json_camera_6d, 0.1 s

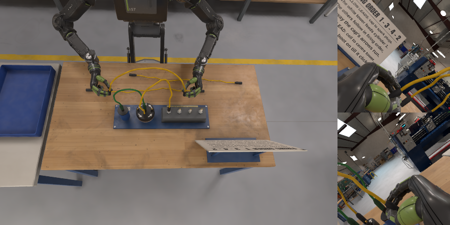R -318 -112 1042, 82 58 2, -51 73 -45, 11, tips 15 33 124, 24 58 125, 6 59 125, -10 43 56, -22 42 51. L 92 -110 1068, -80 56 -19, -59 -74 32, 11, tips 14 -33 124, 23 -58 125, 6 -59 125, -10 -43 56, -22 -42 51. Base. Camera 1111, 6 -37 -93
{"right": {"position": [-0.318, -0.112, 1.042], "rotation": [0.276, -0.354, -0.894, -0.509, 0.735, -0.448], "gripper": 0.011, "thumb": [0.015, 0.033, 0.124], "index": [0.024, 0.058, 0.125], "middle": [0.006, 0.059, 0.125], "ring": [-0.010, 0.043, 0.056], "little": [-0.022, 0.042, 0.051]}, "left": {"position": [0.092, -0.110, 1.068], "rotation": [-0.034, -0.370, -0.928, -0.593, -0.740, 0.317], "gripper": 0.011, "thumb": [0.014, -0.033, 0.124], "index": [0.023, -0.058, 0.125], "middle": [0.006, -0.059, 0.125], "ring": [-0.010, -0.043, 0.056], "little": [-0.022, -0.042, 0.051]}, "base": [0.000, 0.000, 0.000]}

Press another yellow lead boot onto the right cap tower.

{"right": {"position": [-0.276, -0.112, 1.040], "rotation": [0.193, -0.357, -0.914, -0.605, 0.690, -0.397], "gripper": 0.000, "thumb": [0.017, 0.050, 0.119], "index": [0.022, 0.050, 0.122], "middle": [0.005, 0.052, 0.122], "ring": [-0.011, 0.042, 0.056], "little": [-0.021, 0.042, 0.051]}, "left": {"position": [0.095, -0.111, 1.064], "rotation": [0.013, -0.374, -0.927, -0.713, -0.654, 0.254], "gripper": 0.000, "thumb": [0.014, -0.049, 0.119], "index": [0.022, -0.050, 0.122], "middle": [0.006, -0.051, 0.122], "ring": [-0.010, -0.042, 0.056], "little": [-0.022, -0.042, 0.051]}, "base": [0.000, 0.000, 0.000]}
